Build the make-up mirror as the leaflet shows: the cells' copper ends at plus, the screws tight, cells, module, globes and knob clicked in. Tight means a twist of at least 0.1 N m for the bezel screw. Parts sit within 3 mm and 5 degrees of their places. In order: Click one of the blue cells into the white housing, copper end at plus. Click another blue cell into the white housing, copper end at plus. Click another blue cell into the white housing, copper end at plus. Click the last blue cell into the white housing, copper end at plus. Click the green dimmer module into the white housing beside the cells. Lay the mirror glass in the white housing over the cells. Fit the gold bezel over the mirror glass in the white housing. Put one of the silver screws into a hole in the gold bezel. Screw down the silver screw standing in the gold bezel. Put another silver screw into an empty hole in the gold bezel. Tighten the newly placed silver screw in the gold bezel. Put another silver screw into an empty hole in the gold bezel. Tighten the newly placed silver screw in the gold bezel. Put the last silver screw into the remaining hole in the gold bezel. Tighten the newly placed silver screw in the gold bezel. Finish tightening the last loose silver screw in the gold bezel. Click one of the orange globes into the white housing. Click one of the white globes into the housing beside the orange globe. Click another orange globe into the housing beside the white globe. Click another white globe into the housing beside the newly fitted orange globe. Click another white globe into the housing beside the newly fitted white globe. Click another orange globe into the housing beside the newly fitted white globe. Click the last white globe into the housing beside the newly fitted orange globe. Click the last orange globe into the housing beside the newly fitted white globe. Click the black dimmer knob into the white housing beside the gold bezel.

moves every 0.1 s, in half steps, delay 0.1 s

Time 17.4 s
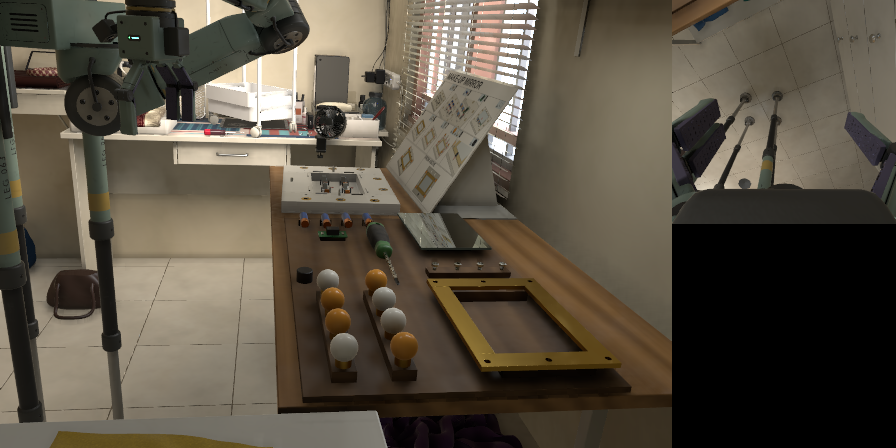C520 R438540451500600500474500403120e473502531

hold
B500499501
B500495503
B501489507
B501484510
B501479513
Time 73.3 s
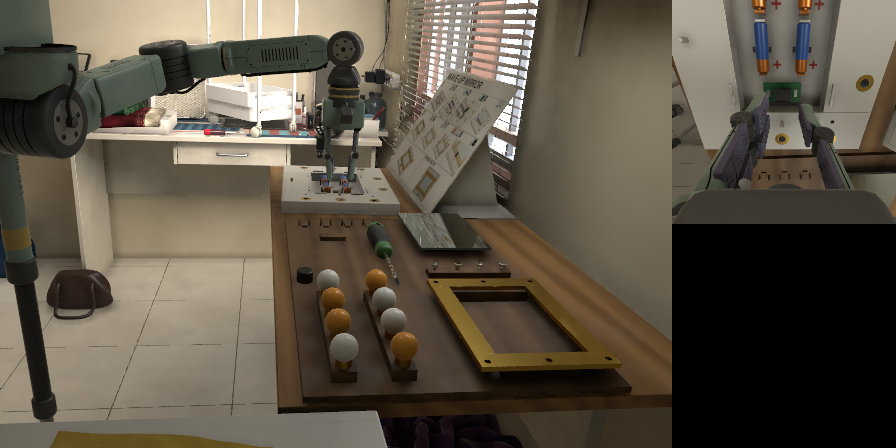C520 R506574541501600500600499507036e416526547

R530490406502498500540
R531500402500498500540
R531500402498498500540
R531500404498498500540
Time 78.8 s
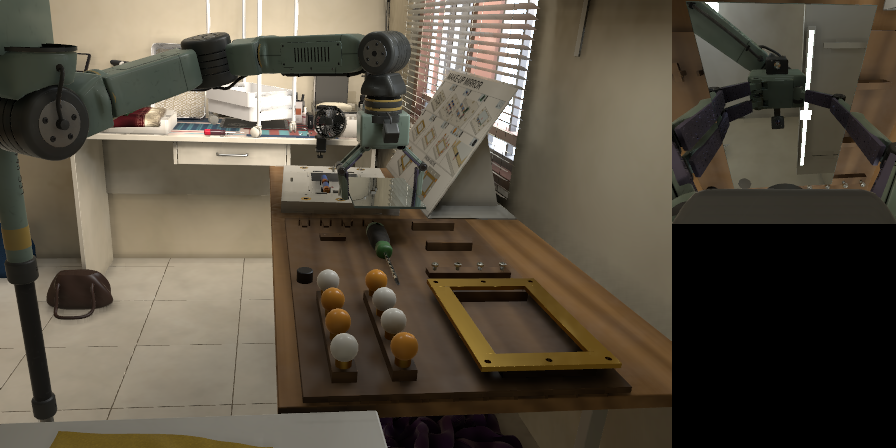C520 R522573497505600501599495510120e438522536

R471500600
R472500605
R472500605500502502500
R472500603
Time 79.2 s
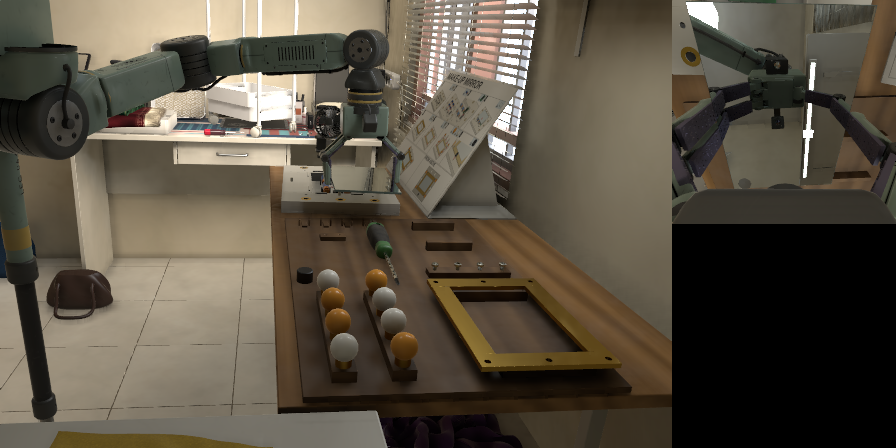C520 R515574519503600500600497509120e427524542

R473500601
R472498603502500502500
R472498603
R475506601502502502500
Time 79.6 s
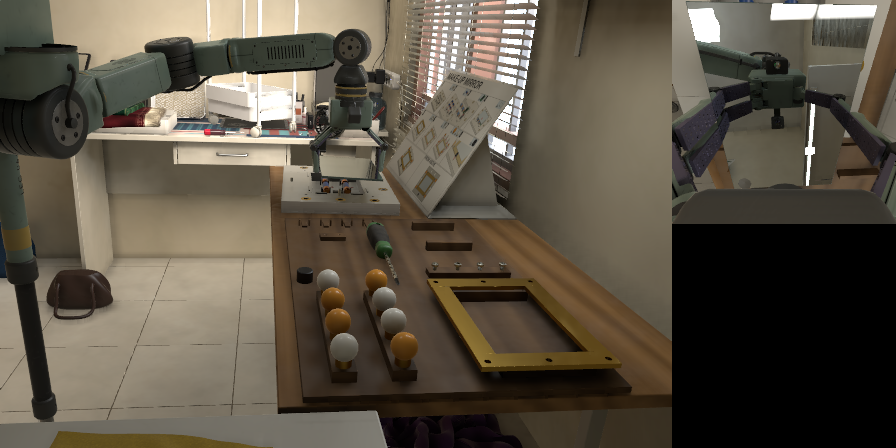C520 R509574541501600500600499508120e418525546

R476516591
R485532556
R494542521
R499530504
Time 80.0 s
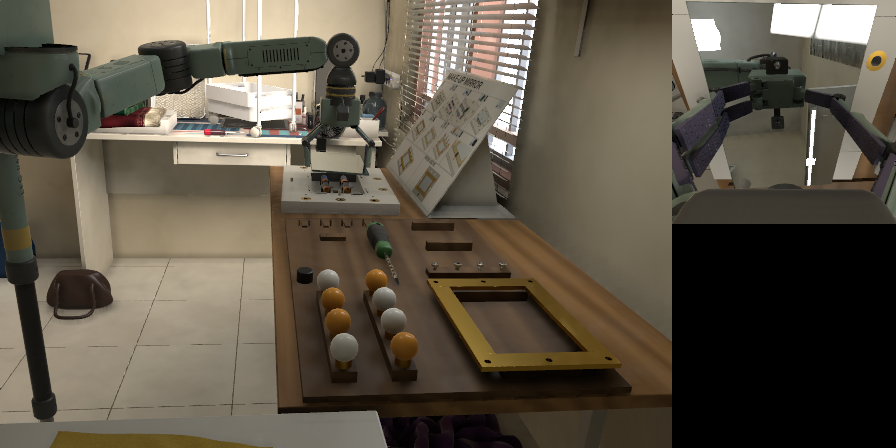C520 R504578559500600500600500507120e415527547

R500510500500500500500
R500500498
hold
hold
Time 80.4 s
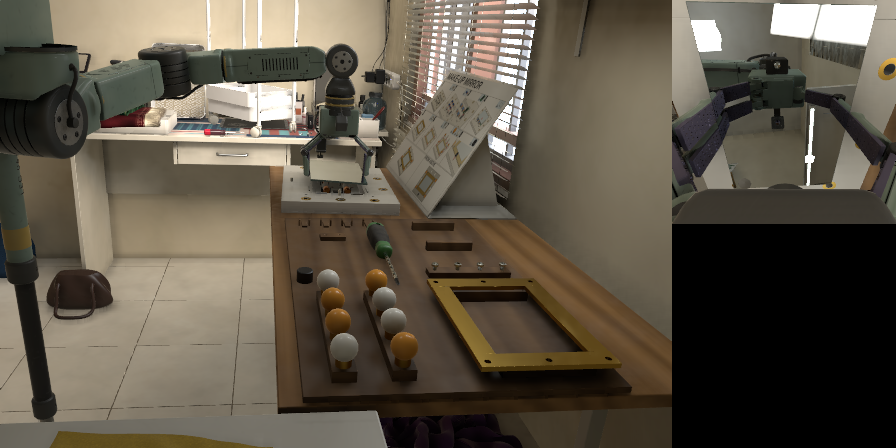C520 R504582560500600500600500507120e414529547

hold
R500510500
R500522500
R498524500498500500500
R500516500
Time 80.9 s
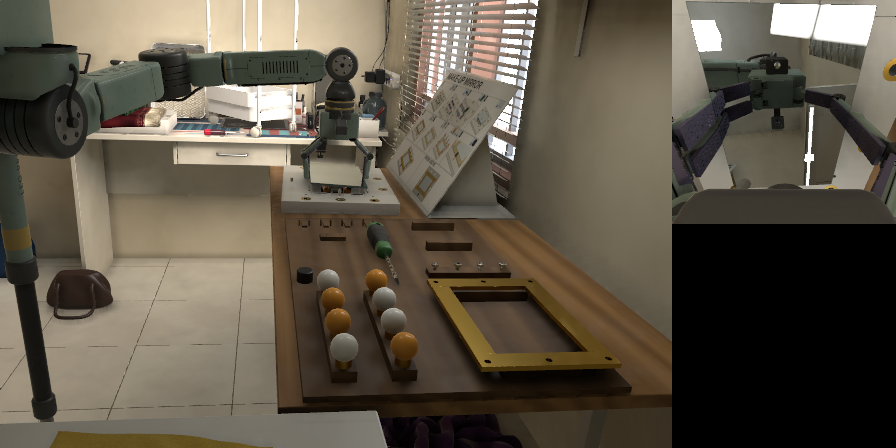C520 R504584560500600500600500507120e414531548

R502506502
R501502504
R503502505502500500500
R504502503
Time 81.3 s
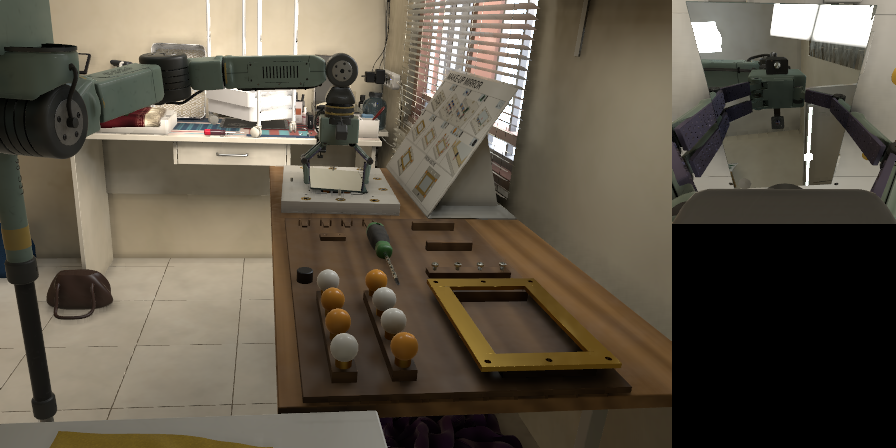C520 R504586560500600499600500507120e415532548

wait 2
R504500501500500498500
hold
R506498501501500494500
R506496499502500490500
R506494499500500488500
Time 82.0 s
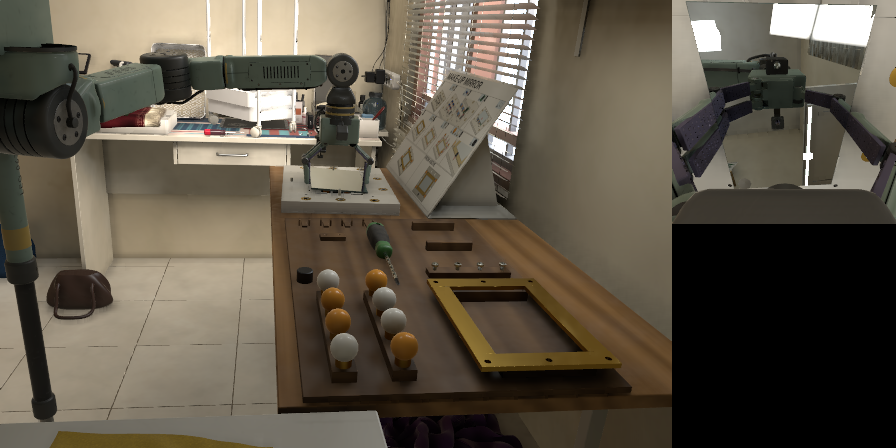C520 R504586560501600500600499507120e414532548

R504494501500500488500
R498498502
R494500499501500496500
R492500498
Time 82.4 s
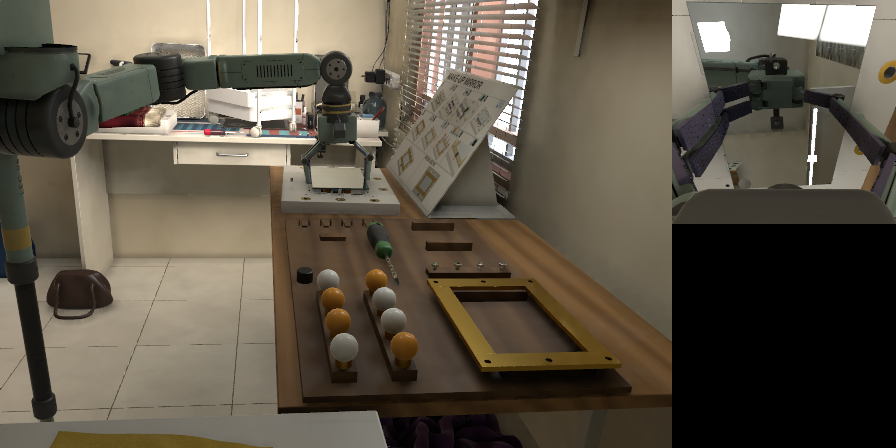C520 R505585560507600501600493507120e411532549

R492500500
R496492499500500502500
R498484500499500504500
hold
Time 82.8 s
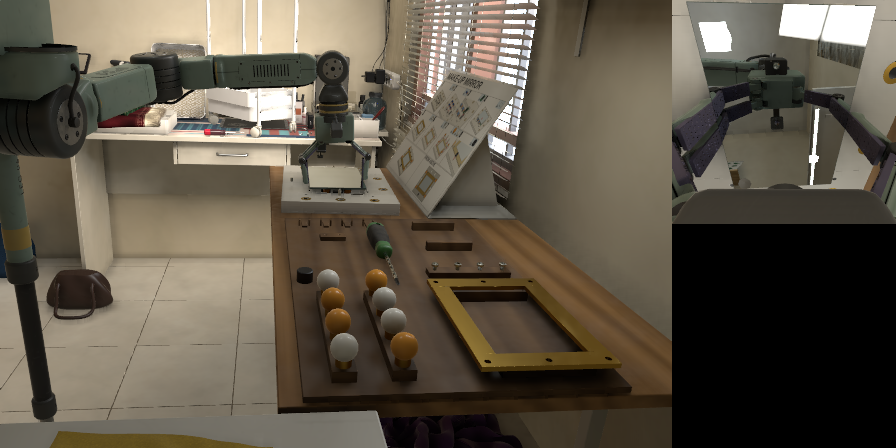C520 R503585560507600500599493508120e410532549

R500494500
hold
hold
R500508500501500506500
R502516500500500512500
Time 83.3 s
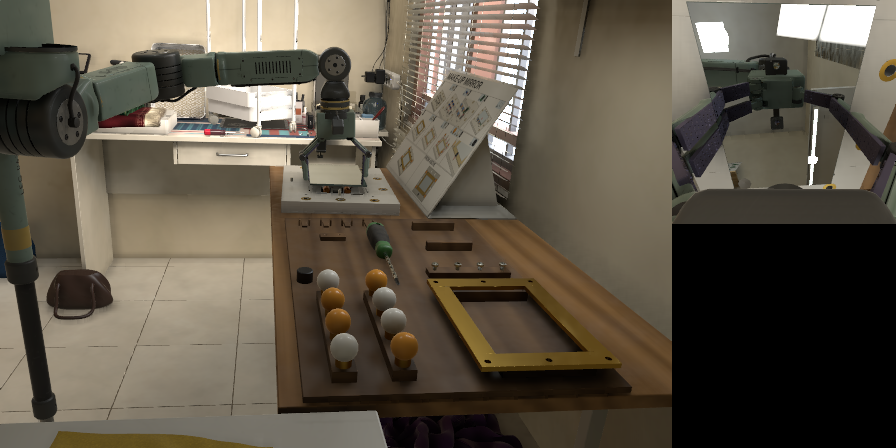C520 R503583560506600500600494507120e411531549

R504516499
R502510500
R502504500
hold
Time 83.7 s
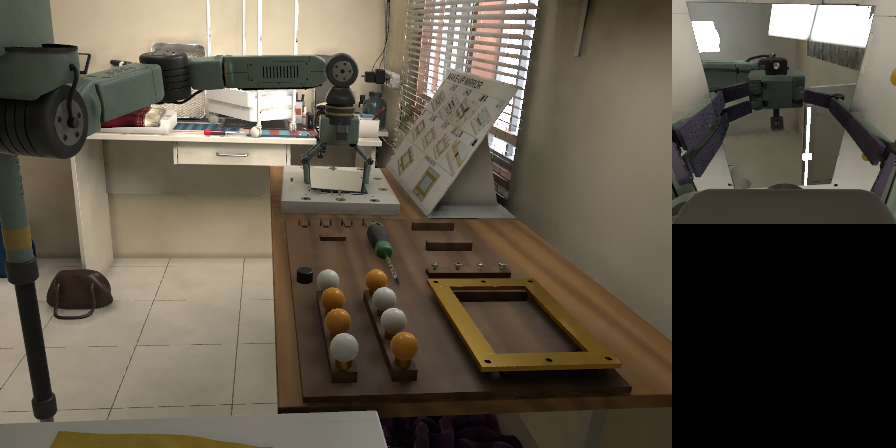C520 R504586560500600500600500507120e414531548

R504502501
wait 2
R504500501
R506500501500500498500
R506498499501500494500
R506496499502500490500
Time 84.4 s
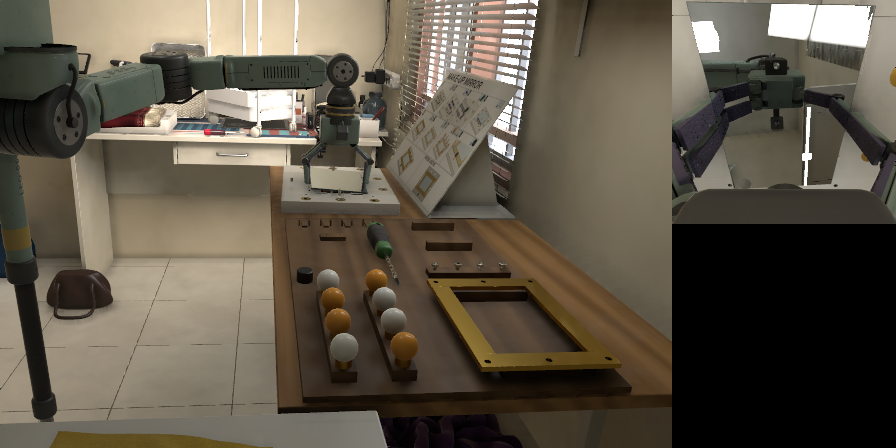C520 R504586560500600500600500507120e415531548

R506494499500500488500
R506494501500500488500
R498498502
R494500501
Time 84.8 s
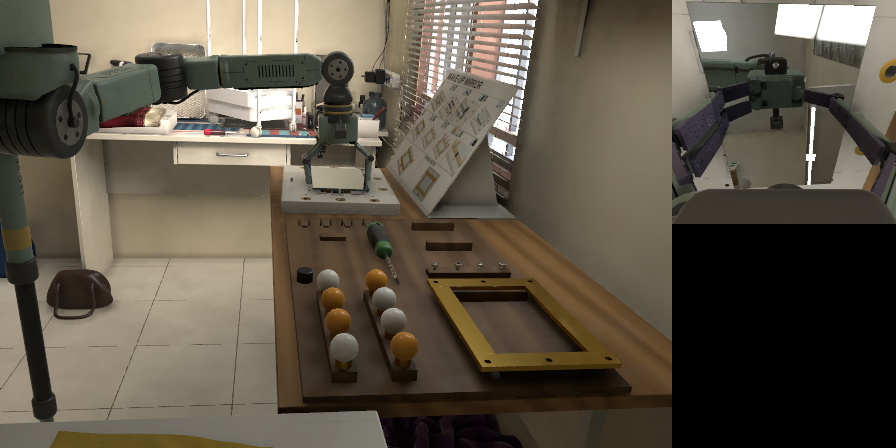C520 R505585560506600501600494507120e412532548

R492502500
R492500500
R494492499500500500500
R498484500500500502500
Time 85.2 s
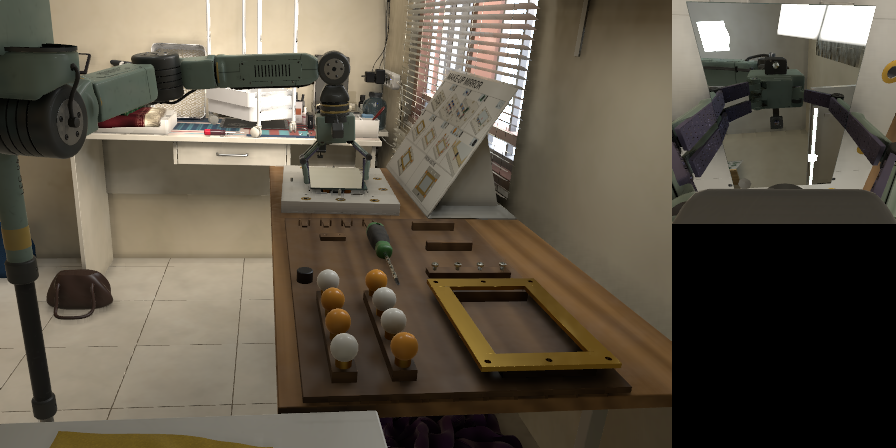C520 R504585560507600500599493507120e410532549

R500484498500500502500
hold
hold
hold
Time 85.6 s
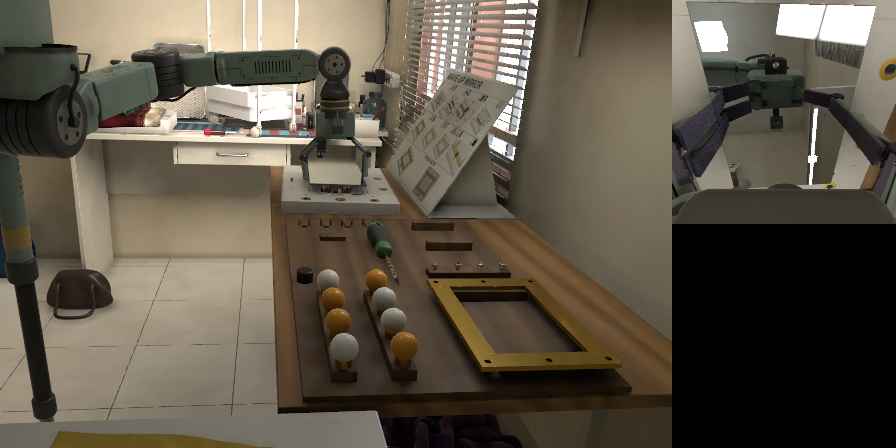C520 R503583560506600500600494507120e410531549

R502506500499500506496
R502514500498500510500
R502516498498500508500
R500512498
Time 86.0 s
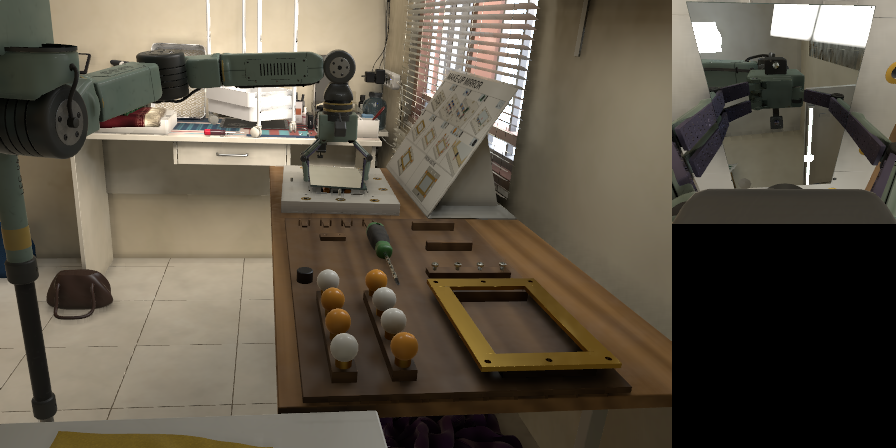C520 R504585560501600499600499507120e413531548

R500506502
R502502502
R504502503502500500500
hold
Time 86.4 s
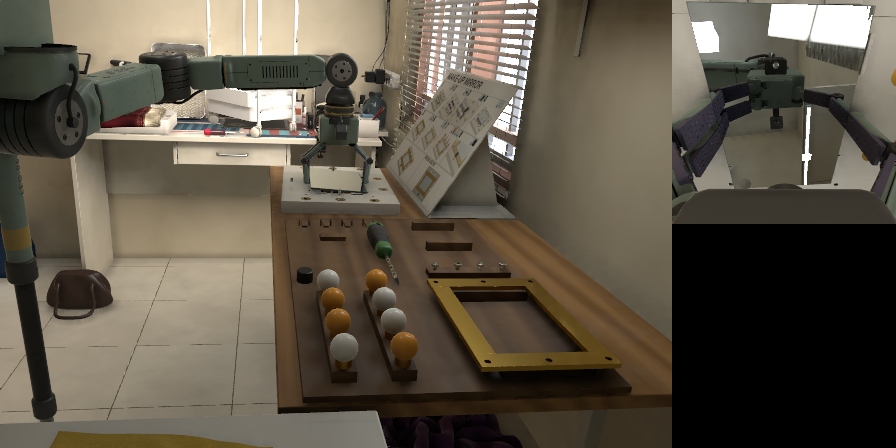C520 R504586560500600499600500508120e414531548

hold
hold
R500500500500500500510
hold
hold
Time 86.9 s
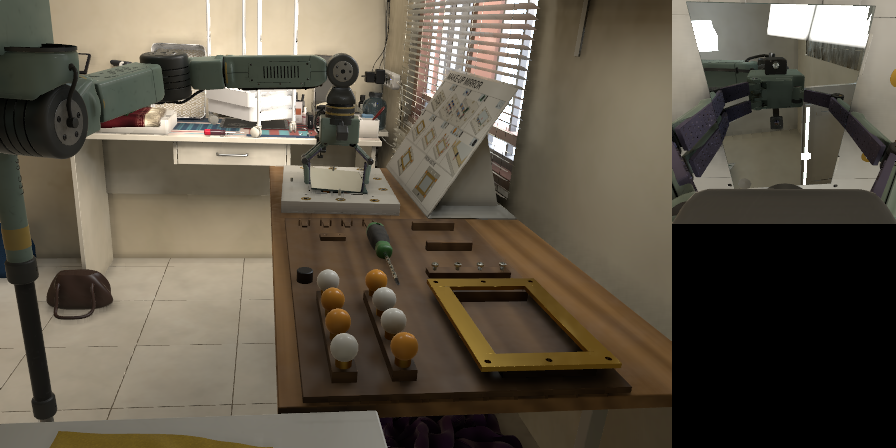C520 R504586560500600500600500508120e415531548

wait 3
R504500501500500498500
hold
R506498499501500494500
R504496499500500492500
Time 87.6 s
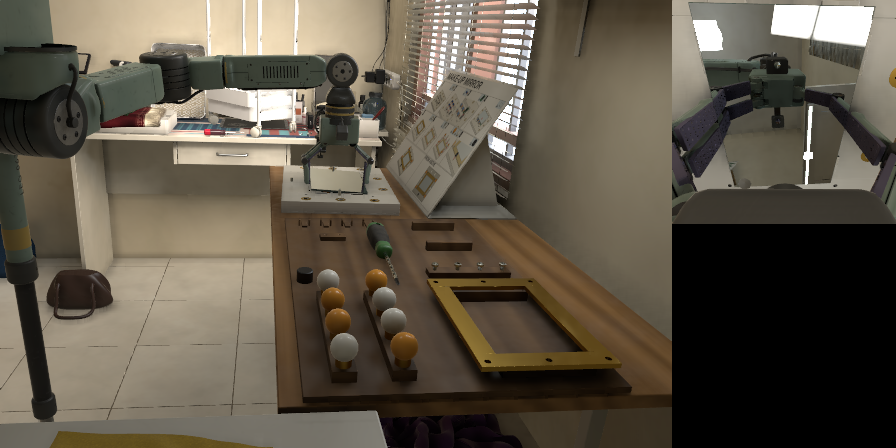C520 R504586560501600500600499507120e415531548

R504496499500500490500
R504496501500500490500
R502498500
R498500500501500496500
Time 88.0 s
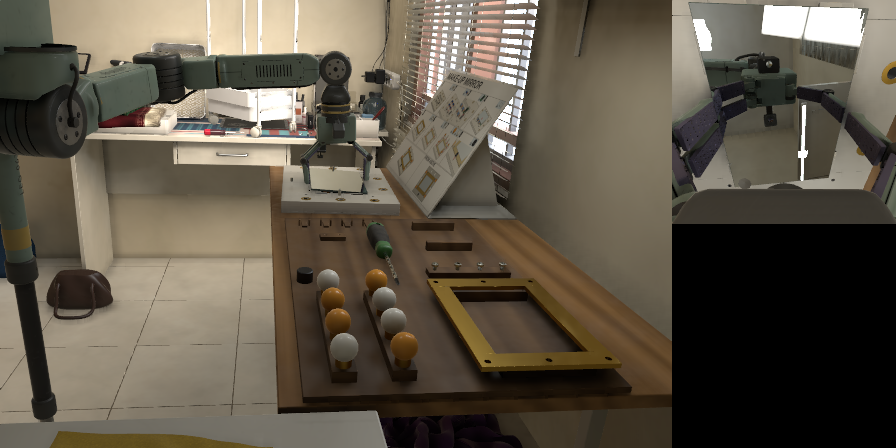C520 R504585560507600500600493507120e411532549

R496500499
R494500499
R496492499500500502500
R498486500499500504500
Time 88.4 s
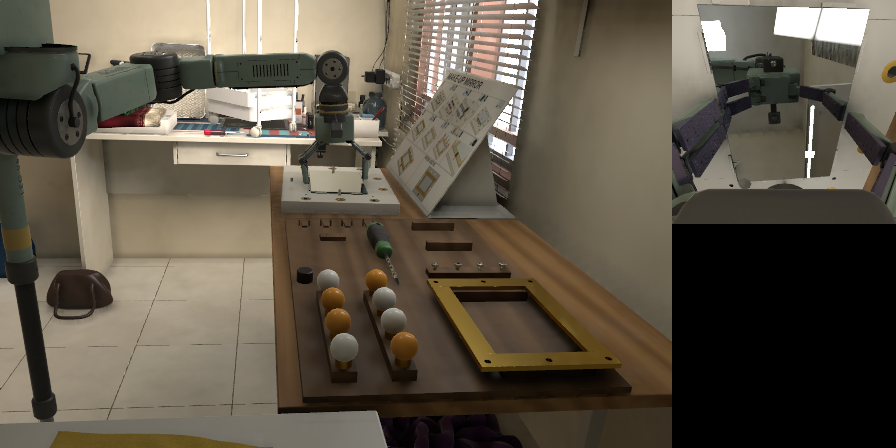C520 R503585560508600501599492507120e409532549

R500488498499500504500
hold
hold
R500500502
hold
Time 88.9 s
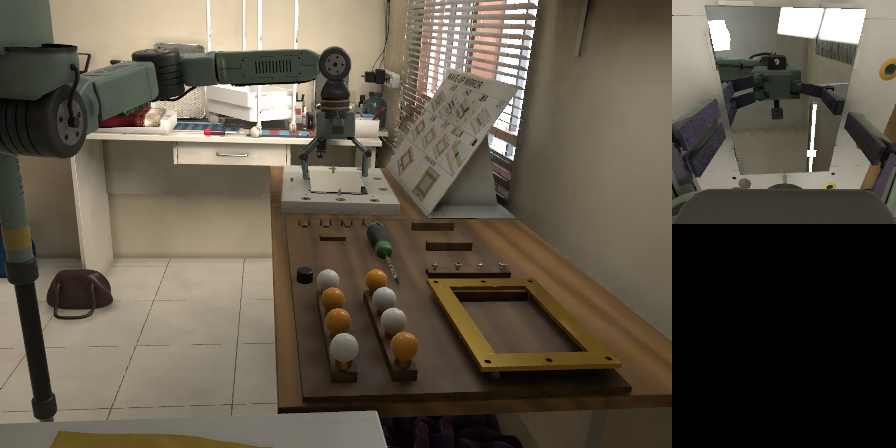C520 R503583560505600500600495507120e411530549

hold
R500468500
R501438494500500500460
R511436463500500500460
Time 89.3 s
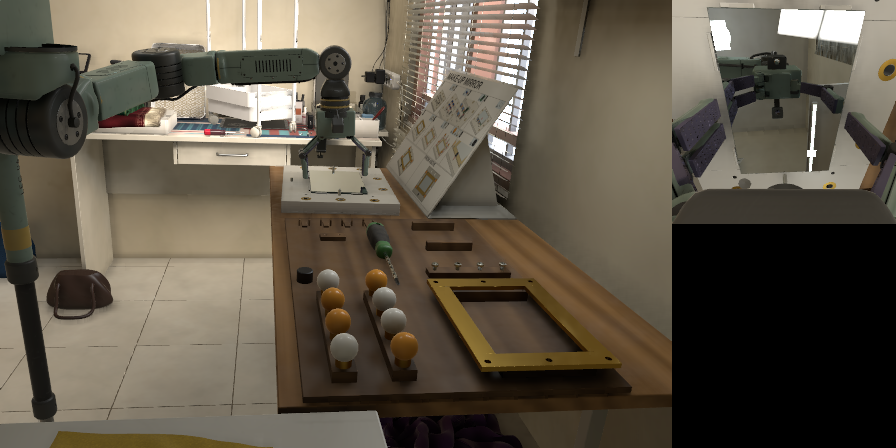C520 R503581560505600500600495507120e411529548

R520456428500500502460
R526480405500500502460
R530494398500498500460
R530500396500498500460
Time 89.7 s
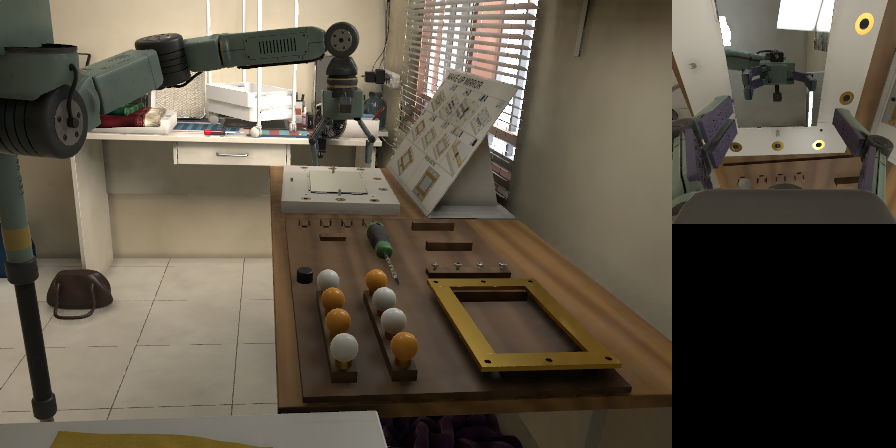C520 R507571547505600501600495507097e415523546

R530502396500500502460e541502486
R528500395498500502460
R528500395498500502468
R530500396
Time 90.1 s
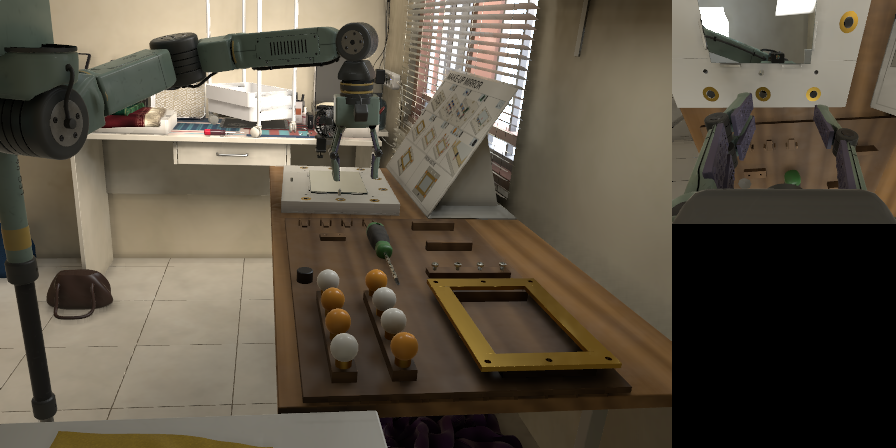C520 R513571524504600501600496508060e423523543

R530500396500498500500
R530500398
R529500393
R528500397498500502500
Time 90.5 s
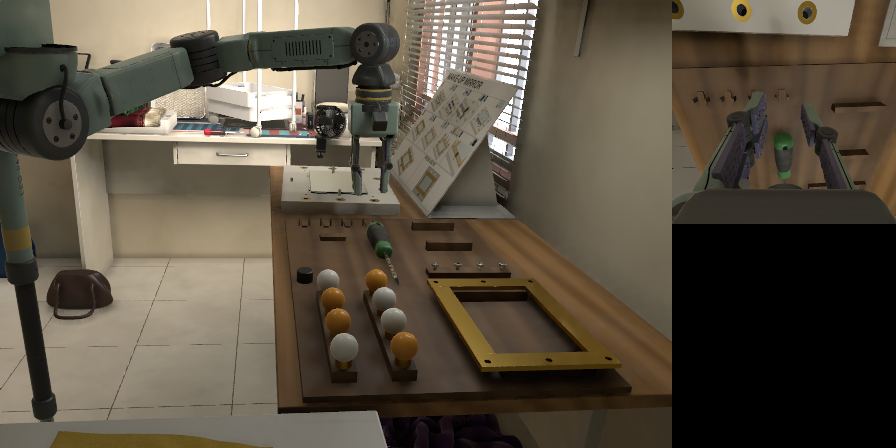C520 R520571501504600501599496509037e436521537

R530500396
R531500394500498502500
R530500396
R530500396
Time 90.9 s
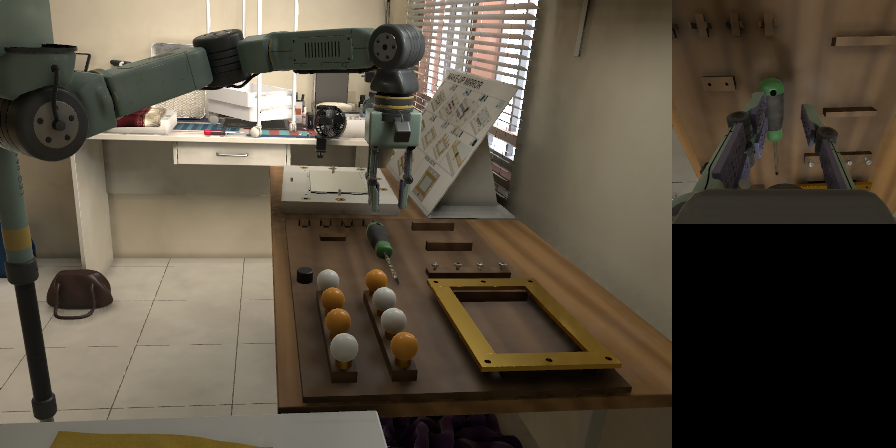C520 R526571479502600500599498510037e449520526

R530500398
R528500397498500500500
R528500397
R530500398500498500500
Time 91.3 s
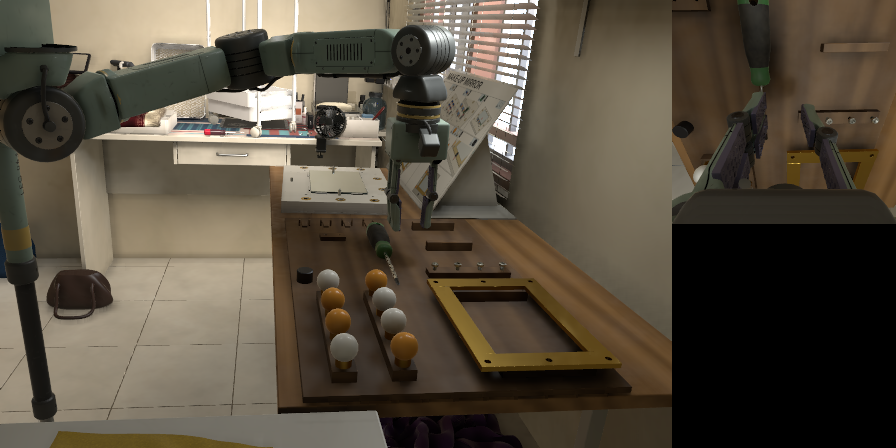C520 R533571456501600500599499510037e462519512

R530500396
R528500395
R529500393498500500500
R530500398
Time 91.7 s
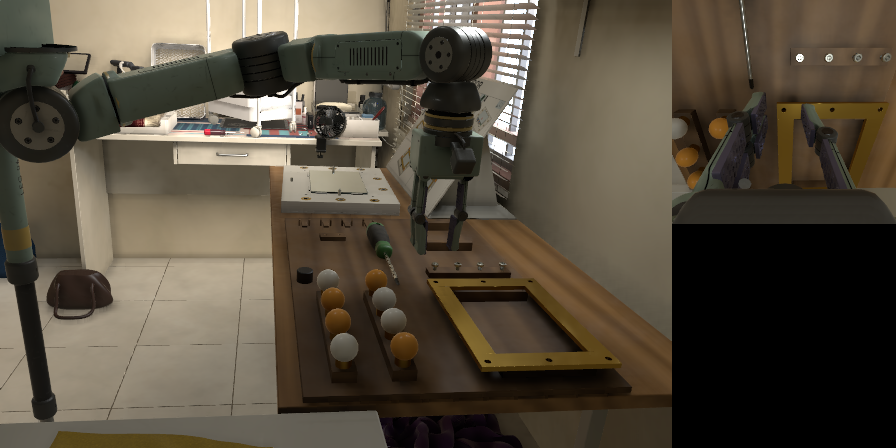C520 R539571433501600500599499511037e472519493

R529500400500498500500
R524500417
R518500436
R510500467
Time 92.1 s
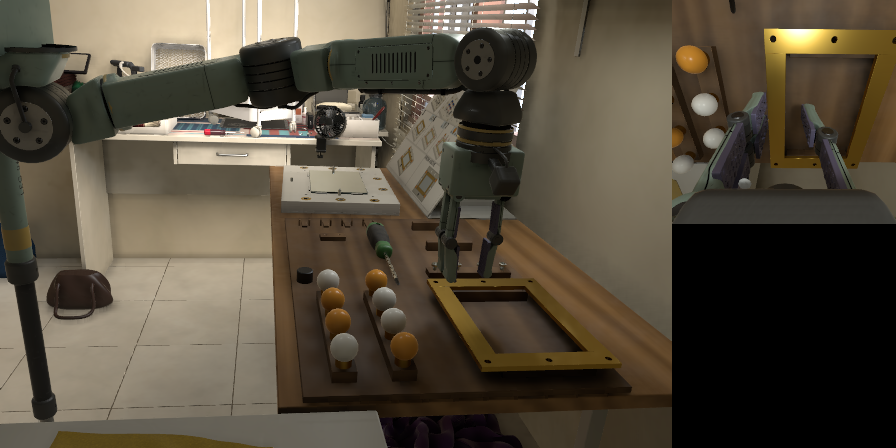C520 R545571412500600500599500512037e478521471

hold
hold
R500500500
hold
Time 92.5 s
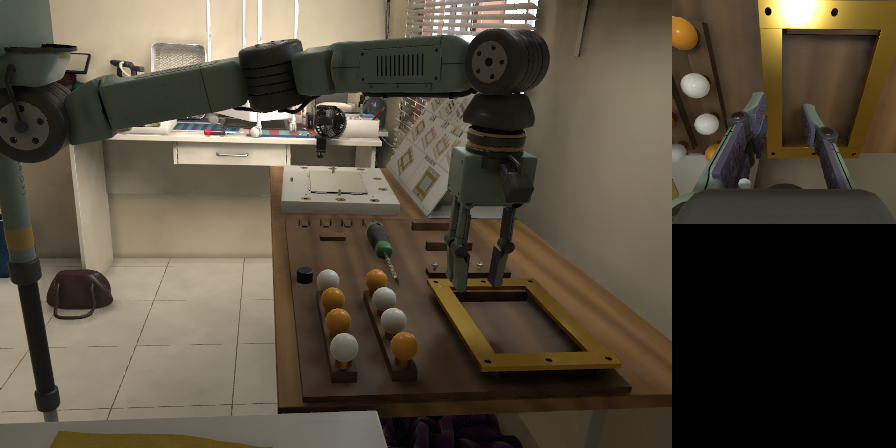C520 R546571408500600500599500512037e478521466

R500500500
B504500500
B516500500
B532501500
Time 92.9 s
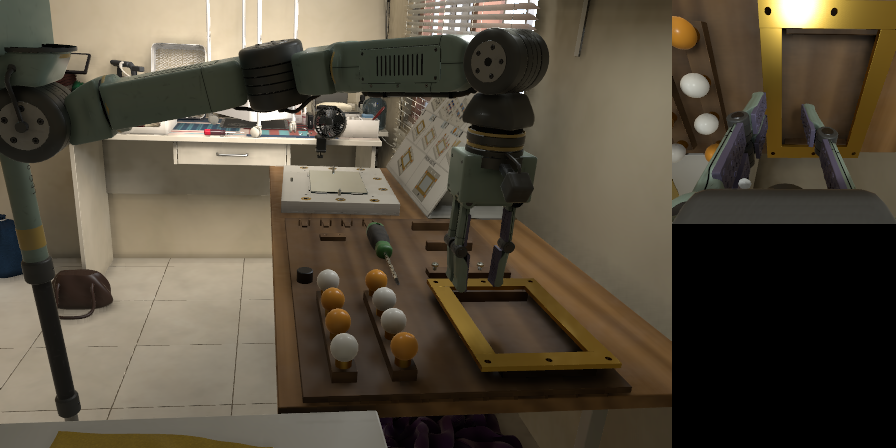C520 R547570408501600500599499512037e479521467

B545502500
B551502500
B549501500
B540501500
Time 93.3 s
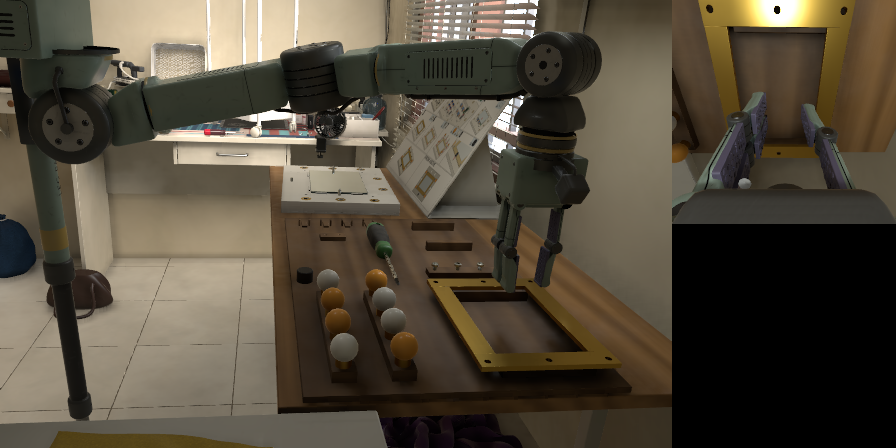C520 R564571410500600500599500512037e496521468

B525501501
hold
hold
hold
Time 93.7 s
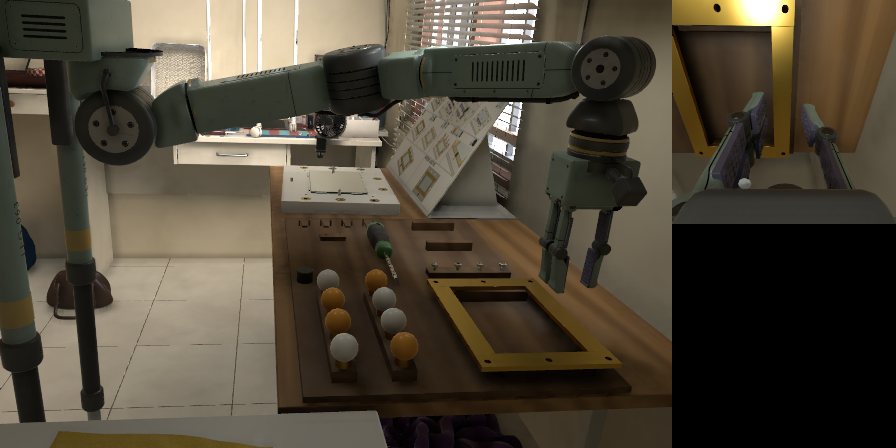C520 R577571411500600500599500513037e508521470

hold
hold
hold
hold
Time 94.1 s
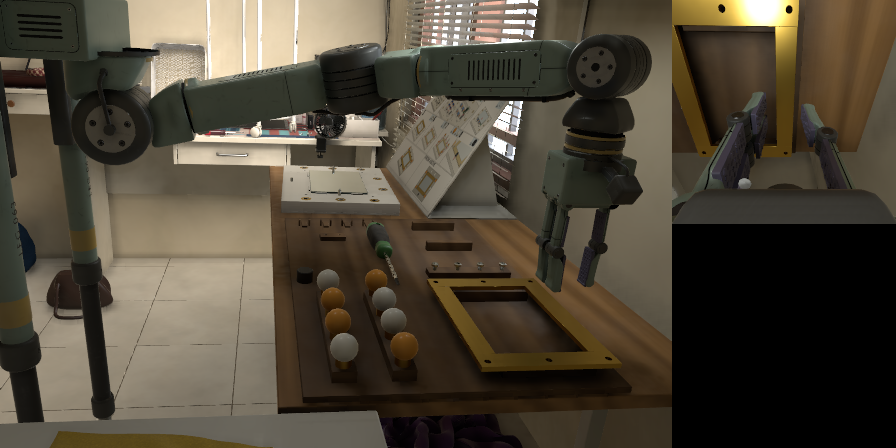C520 R576571411500600500599500513037e507521470

hold
R504510503
R505520505
R504516503500500502500
R502506500
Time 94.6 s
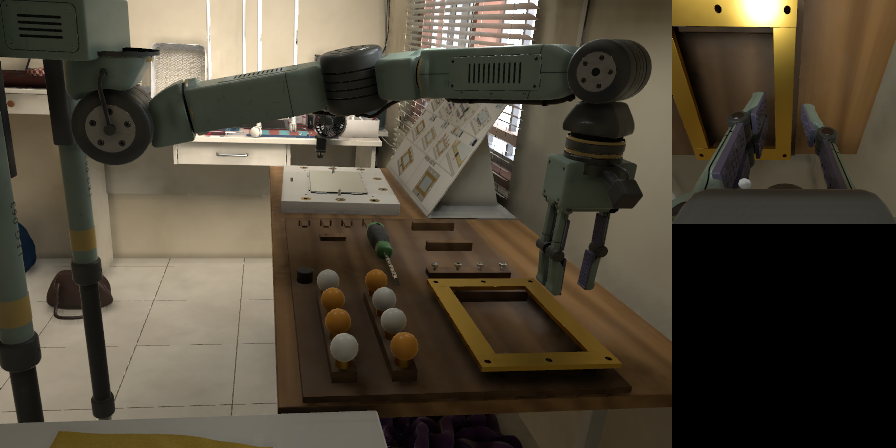C520 R576573412500600500599500513037e508522470

hold
hold
R498526498500502498500
R497548493
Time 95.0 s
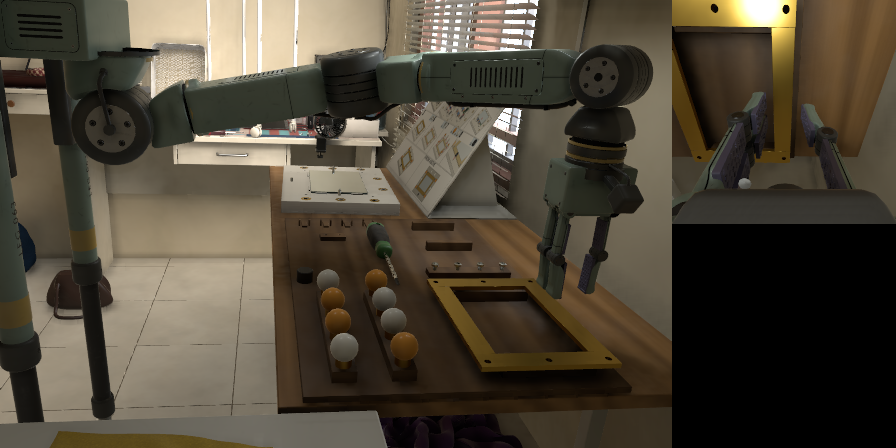C520 R576573412500600500599500513037e508522469

R499548496
R499534496
R500516500
R500504500
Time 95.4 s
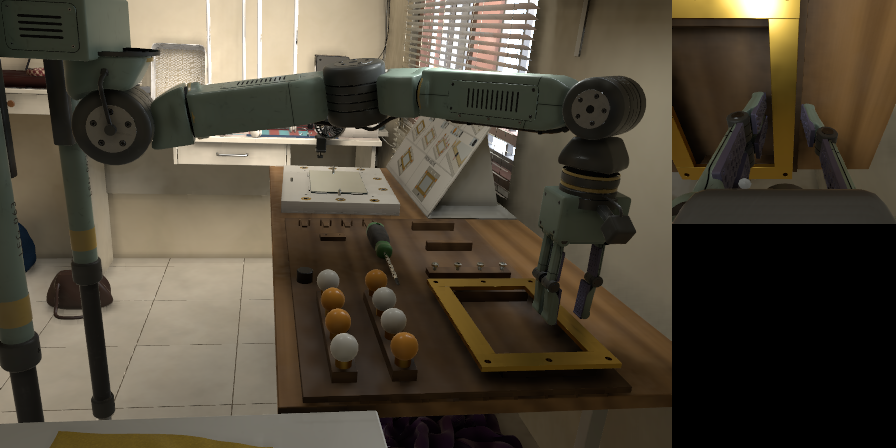C520 R576582411500600500599500512037e509527471

hold
R500500500500500500463
hold
hold
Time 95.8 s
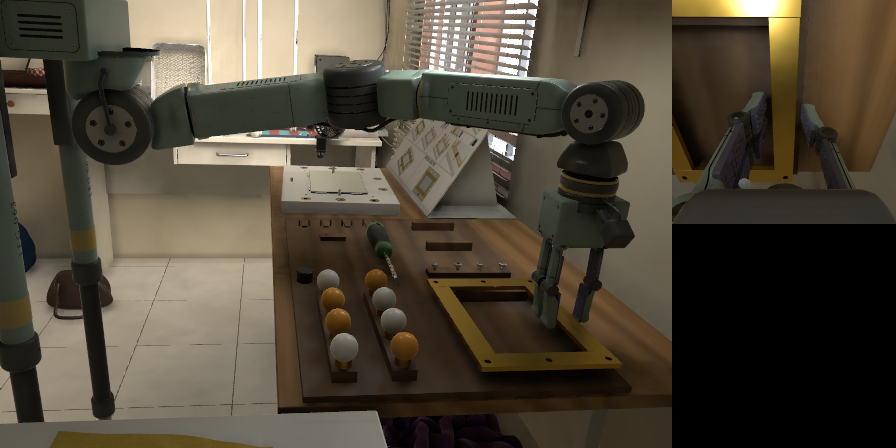C520 R576583411500600500599500512036e509527471

hold
hold
hold
hold
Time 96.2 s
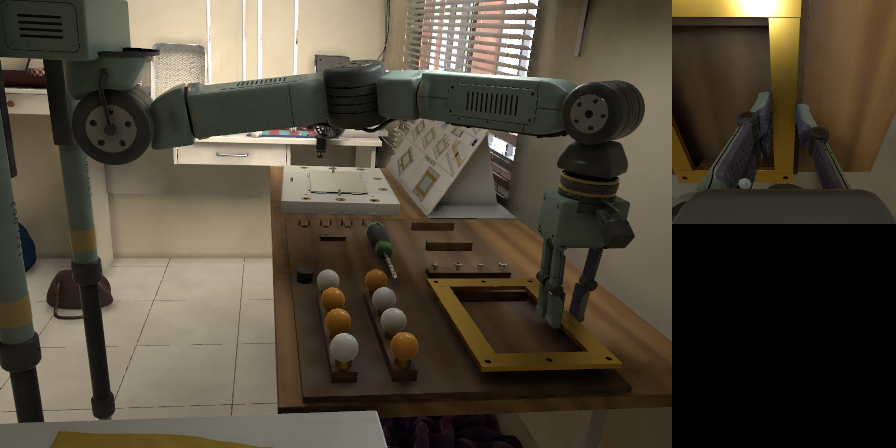C520 R576583411500600500599500512025e509527471

hold
hold
hold
R500468500
R497436504
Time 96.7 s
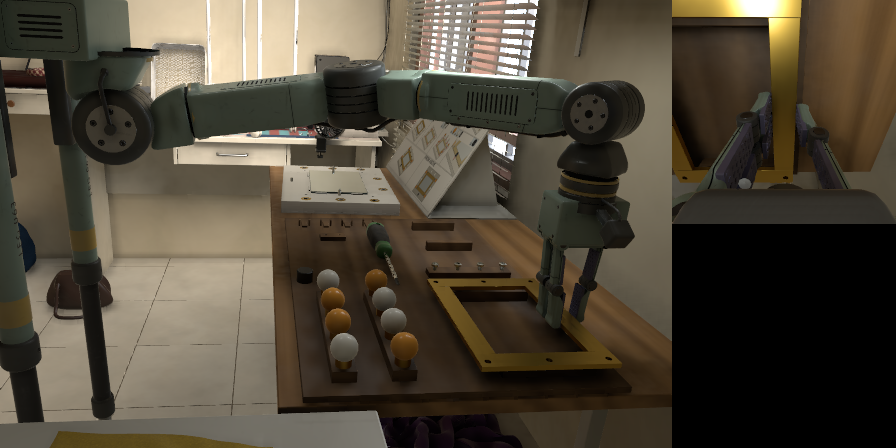C520 R576583411500600500599500512024e509527471

R483428527
R465446556
R454472581500502502500
R446490589
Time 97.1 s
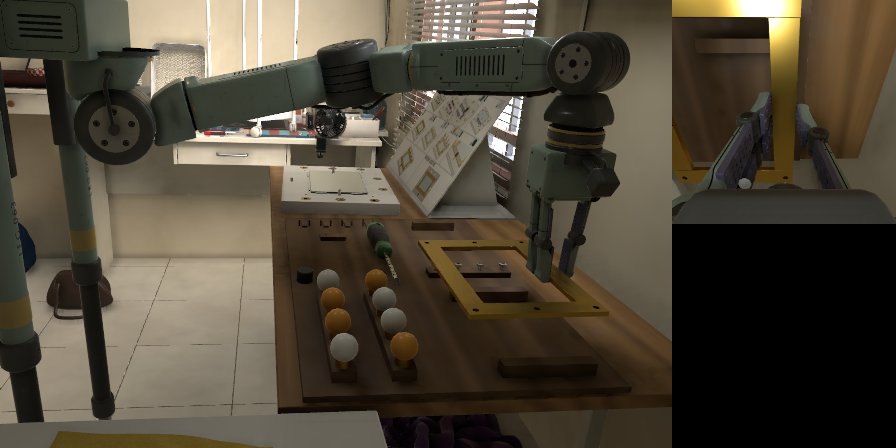C520 R571569419502600500599498511024e506520478

R444500591
R443502597
R443500597
R443500597
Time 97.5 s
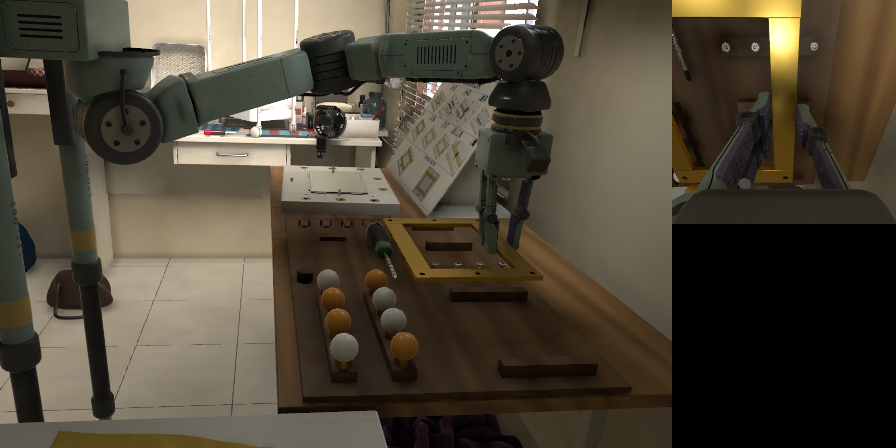C520 R559569439501600500599499511024e498517501

R443500595500502502500
R443500595
R443500595
R443502597
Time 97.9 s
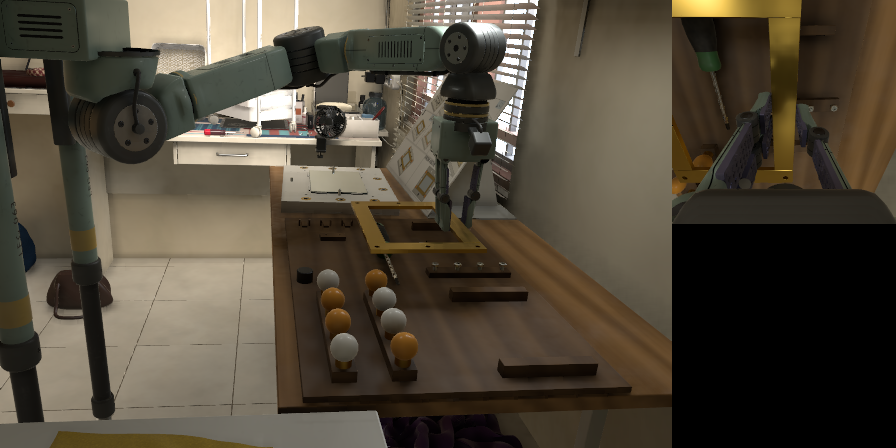C520 R547569459502600500600498510024e485517521

R445502595
R449500596
R456500601
R464500603500502502500
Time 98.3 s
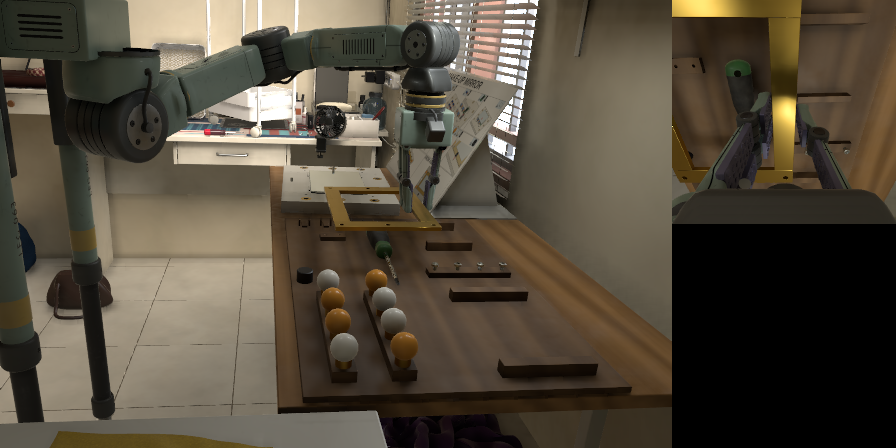C520 R536569480501600500600499510024e468518536

R472502605
R478500604
R482500604502500502500
R483500607
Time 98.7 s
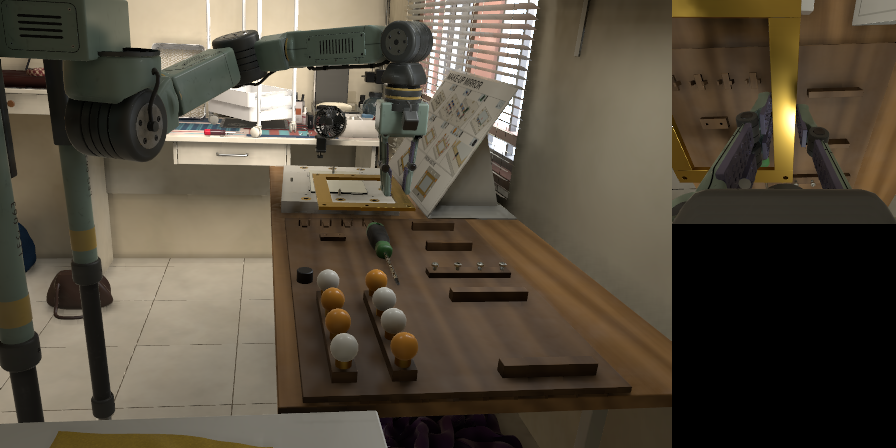C520 R530569503501600499600499509024e453520546

R483500607
R483498607
R483500607502502500500
R483500607
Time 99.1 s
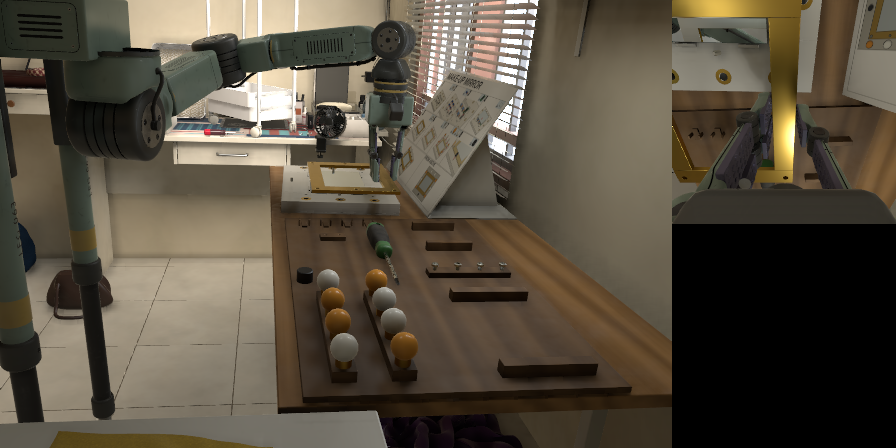C520 R526569526500600500600500508024e441523550

R483500607
R483500607
R483502609
R484506603
